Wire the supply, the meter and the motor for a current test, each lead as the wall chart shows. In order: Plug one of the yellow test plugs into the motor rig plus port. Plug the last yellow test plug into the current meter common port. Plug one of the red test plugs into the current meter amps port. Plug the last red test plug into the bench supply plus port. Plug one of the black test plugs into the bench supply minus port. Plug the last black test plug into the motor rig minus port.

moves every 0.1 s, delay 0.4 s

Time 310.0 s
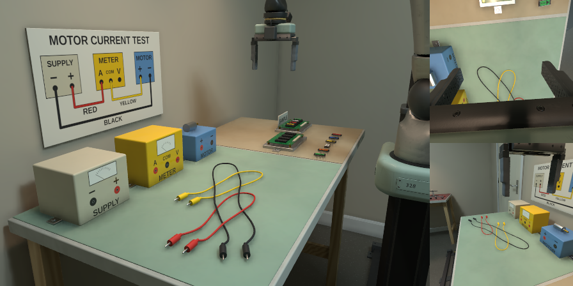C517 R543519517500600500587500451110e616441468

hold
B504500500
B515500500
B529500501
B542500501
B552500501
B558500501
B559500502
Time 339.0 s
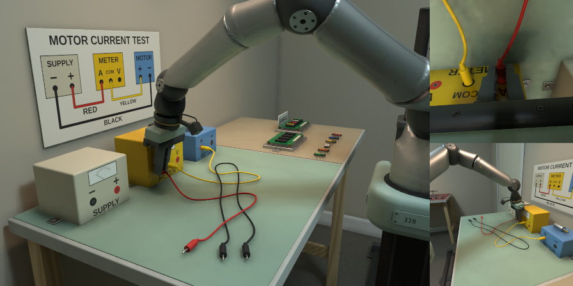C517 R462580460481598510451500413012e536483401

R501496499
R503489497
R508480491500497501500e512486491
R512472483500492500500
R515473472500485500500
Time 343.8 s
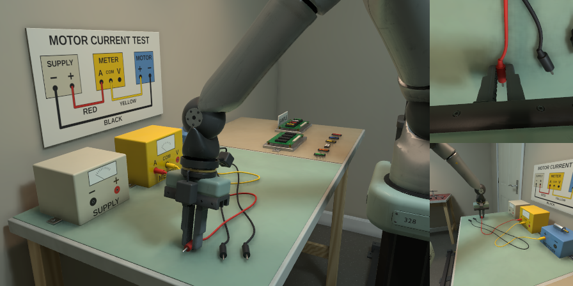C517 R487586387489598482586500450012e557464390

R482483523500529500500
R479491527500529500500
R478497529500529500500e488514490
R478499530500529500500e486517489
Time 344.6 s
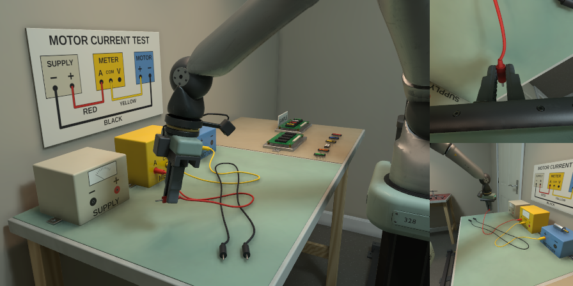C517 R474571404480598494529500404012e558467385

R478510522500527501500
R480512518501523501500
R481514514500517500500
R482514512500511500500
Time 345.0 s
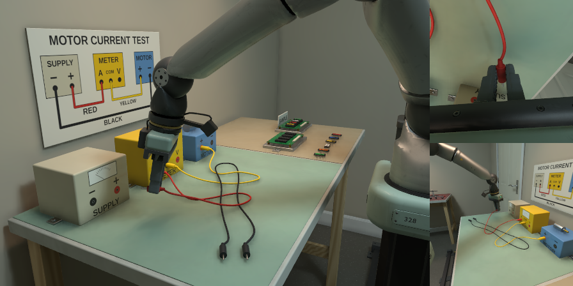C517 R464572416480598503484500401012e549477382

R485509510500506501500
R488504506
R494501504
R498501501
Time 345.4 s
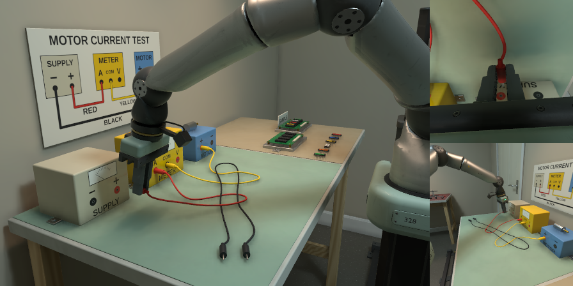C517 R455578423482598509454500411012e541488382

hold
hold
R498500502
R495499504
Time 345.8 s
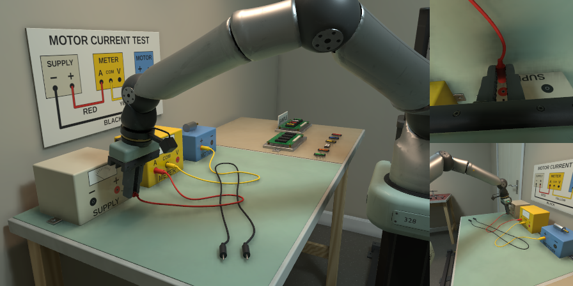C517 R451580426481598510451500413012e538490384

R494500504
R495500503
R495500503
R494500503
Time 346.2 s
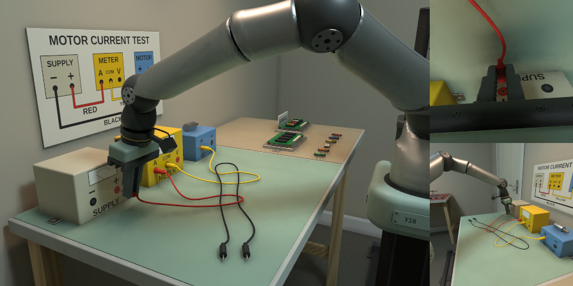C517 R450580426481598510451500413012e538491385

R493500504
R492499505501500501500
R491499505
R490499505
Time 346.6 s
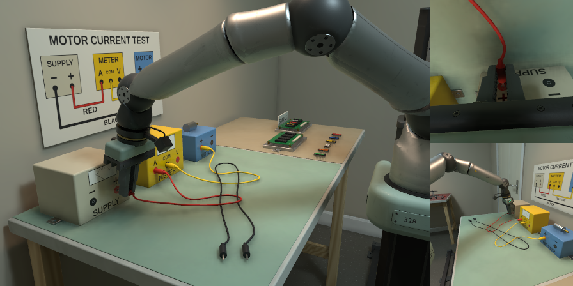C517 R448580428482598510451500413012e536492386

R491499505
hold
hold
R498499501500500502500
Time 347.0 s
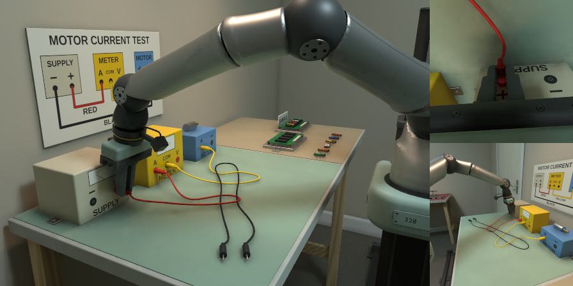C517 R446580429482598510451501413012e534494388

R500499500500500501500e502500496
R501499500
hold
hold
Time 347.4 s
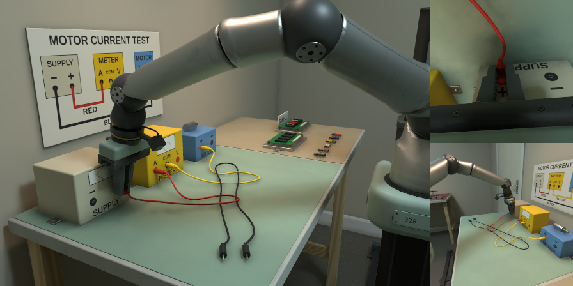C517 R445580429482598510451500413012e534494388

R500500500
hold
hold
hold
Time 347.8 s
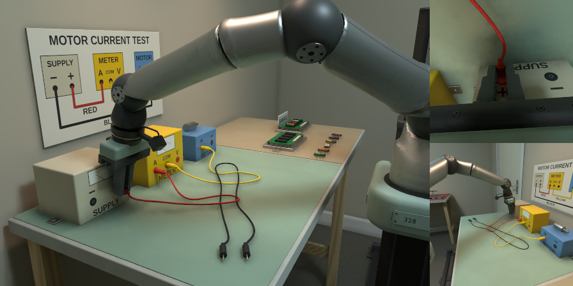C517 R445580429482598510451500413012e534494388

R500500500500500500514
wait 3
R501497499
R504490498
R509482495500497500500
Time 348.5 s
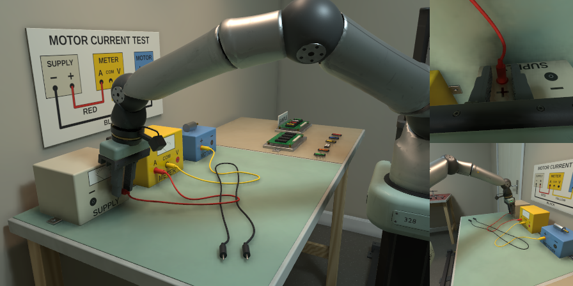C517 R445580429482598510451500413026e534494388

R515474489500492500500
R520474484500485500500
R523481480500477500500
R524489479500472500500
R525494478500470499500e522474502
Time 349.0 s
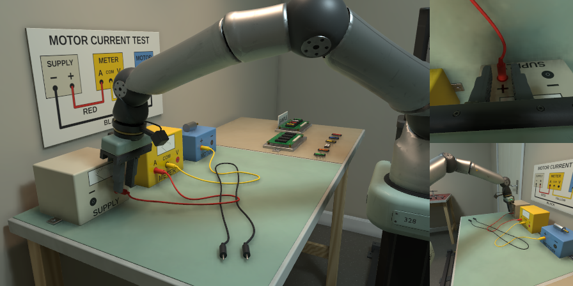C517 R448574427481598510454500411026e539487386

R525498477500469499500e520477503
R525501476500469500500
R525501477500470500500
R525501477500470499500
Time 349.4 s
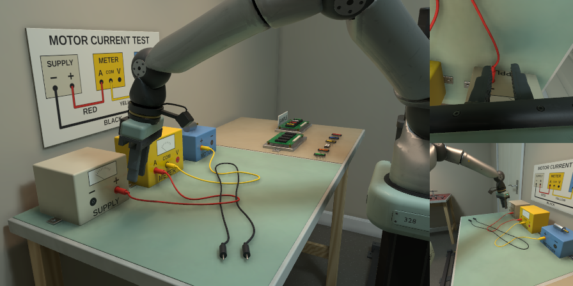C517 R458567419479598502489500401026e550474386

R526501477500469499500
R526501477500469500500
R526501477500470500500
R526502477500470500500e513490505
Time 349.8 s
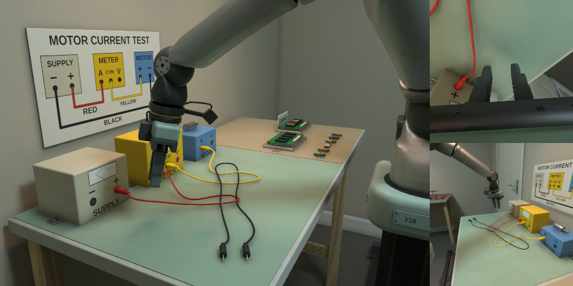C517 R470567409480598492535500406026e557464390

R527503477500470499500
R527504477500470499500
R525506479500470500500
R523508481500472500500
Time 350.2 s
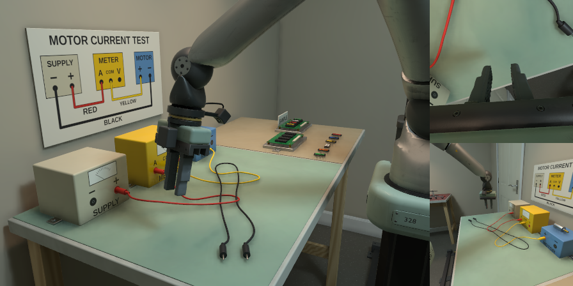C517 R481567399486598484574500433026e564458394

R520510483500476500500
R517513486500480500500
R514514489500485499500
R511512492500492499500
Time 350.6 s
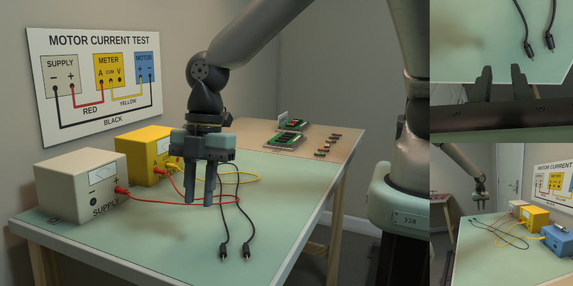C517 R493570389494598480596500473026e567455396

R507509495
hold
R501501499500500500500
hold
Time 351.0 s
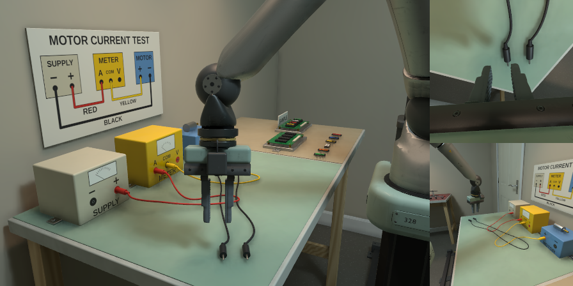C517 R500575383500598479600500500026e566456396

hold
R499506500
R499512500
R499516501
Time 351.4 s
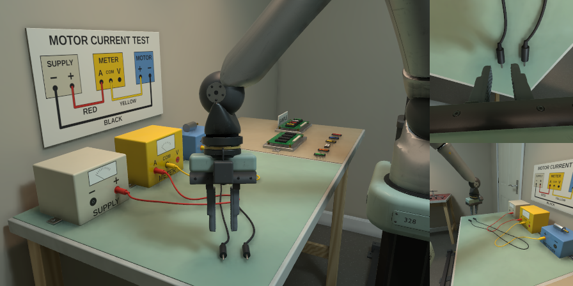C517 R502577382501598479600500501026e566456395

R500517501500499500500
R500516500
R500513500
R501510500
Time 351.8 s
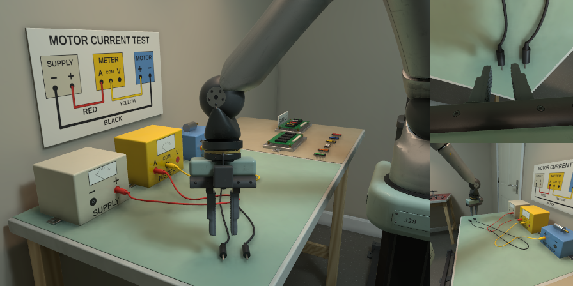C517 R501580382500598479600500501026e563458395

R500507500
hold
hold
R500500500500500500474
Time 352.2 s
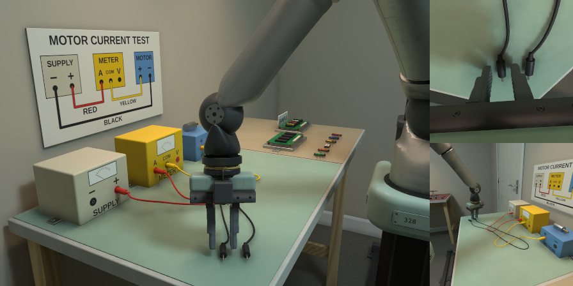C517 R501587382501598479600500502026e560461394

hold
hold
hold
hold
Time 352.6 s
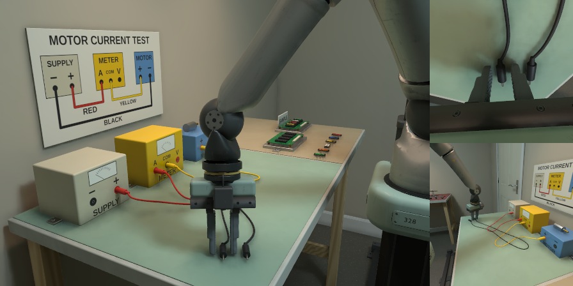C517 R501588382501598479600500502026e559461394

hold
R499492501500501500500e505497497
R497484501500504500500
R494477502500512500500
R491474504500520500500
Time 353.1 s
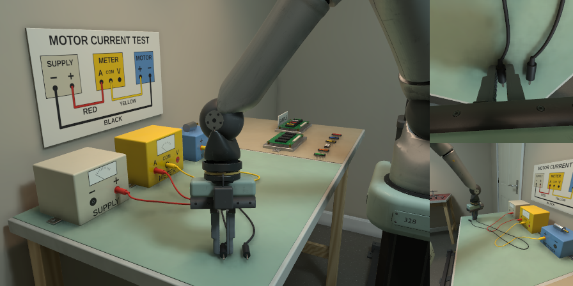C517 R501588382501598479600500502012e559461394

R486474506500525500500
R480478508500528500500
R474484511500530500500
R471490513500530500500
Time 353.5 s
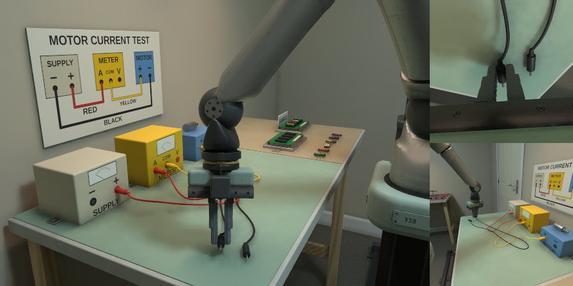C517 R499581383498598479599500489012e565458394

R470496513500530500500
R469499514500530501500e489515484
R469500514500530501500
R470501514500530500500
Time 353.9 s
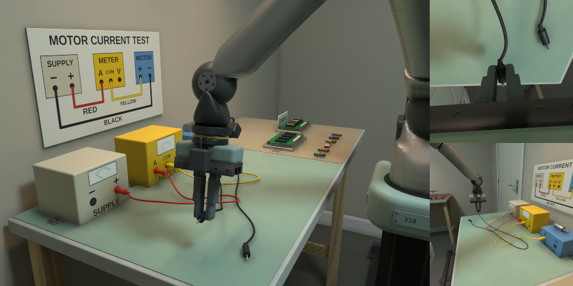C517 R490572387490598482585500448012e566458391

R470500515500530500500
R470500514500530500500
R470501514500530501500
R470502515500530501500
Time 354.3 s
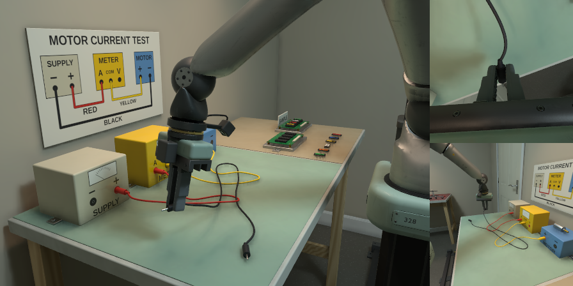C517 R476571393483598489553500415012e560465384

R471504515500530500500
R472506515500529500500e479533490
R475509514500527500500
R478512512500525501500
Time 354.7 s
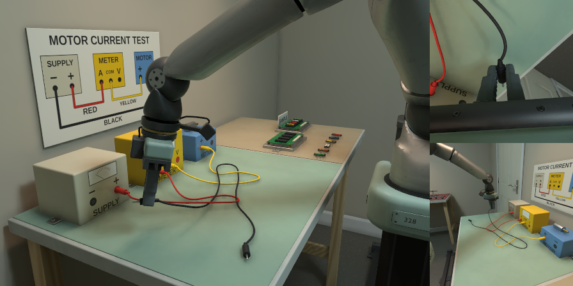C517 R463572399479598498509500400012e552476379

R480514513500519501500
R481514512500513500500
R484510510500507500500
R488505507
